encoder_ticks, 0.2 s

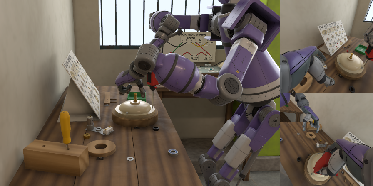R joints 113 26 -89 125 -124 79 -99, 419 52 236, -4 7 -100, 93 38 -1, 36, tips 16 13 124, 27 62 125, 7 67 125, -10 43 55. L joints 56 39 -4 86 79 -91 -7, 517 254 188, -24 -44 -87, -87 48 0, 47, tips 16 -4 124, 15 -89 126, 6 -43 74, -10 -40 66. Torso joints 457. Base. Camera 574 1307 509, -8 -95 -29, -100 8 1
3334,2346,1036,3467,633,2948,923,36,16,13,124,27,62,125,7,67,125,-10,43,55,2684,2490,2004,3032,2944,1011,1964,47,16,-4,124,15,-89,126,6,-43,74,-10,-40,66,457,0,0,2048

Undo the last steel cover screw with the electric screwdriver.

3330,2346,1033,3467,628,2947,924,21,20,57,110,21,42,117,6,48,116,-10,43,55,2684,2490,2004,3031,2944,1011,1964,47,15,-4,124,15,-89,126,6,-43,74,-10,-41,65,457,0,0,2048
